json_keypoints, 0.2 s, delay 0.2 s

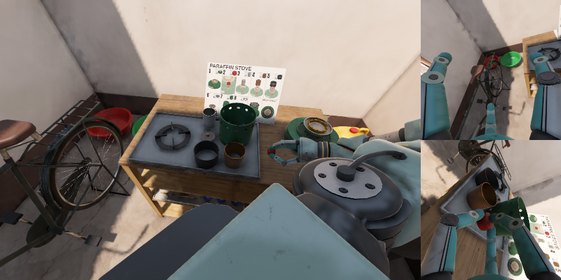R 241 -492 998, 79 49 -38, 62 -64 46, 17, tips 0 -22 145, 3 2 145, -20 13 146. L 467 314 1395, 86 -38 -34, -39 -92 5, 142, tips 0 82 147, 71 -41 147, -71 -41 147. Base. Head -38 49. Camera 75 -44 1517, 52 -41 -75, -62 -78 0
{"right": {"points": [147.2, -550.9, 1043.7, 229.9, -480.4, 989.4, 252.9, -504.1, 1006.5], "thumb": [0.0, -22.4, 145.4], "index": [2.9, 2.0, 145.2], "middle": [-20.4, 12.6, 145.7]}, "left": {"points": [364.3, 360.1, 1435.6, 435.6, 239.6, 1398.6, 499.0, 388.6, 1390.9], "thumb": [0.0, 82.0, 146.6], "index": [71.1, -41.0, 146.5], "middle": [-71.1, -41.0, 146.5]}, "base": [0.0, 0.0, 0.000], "head": [-0.668, 0.850]}

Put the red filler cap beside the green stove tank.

{"right": {"points": [154.8, -554.5, 1040.6, 241.7, -488.6, 989.5, 255.7, -502.8, 999.6], "thumb": [1.0, -7.4, 138.5], "index": [-6.0, -4.4, 139.0], "middle": [-3.4, -1.4, 135.7]}, "left": {"points": [374.6, 354.7, 1434.1, 445.7, 234.4, 1396.4, 509.1, 383.3, 1388.5]}, "base": [64.4, -36.6, -0.185], "head": [-0.667, 0.850]}
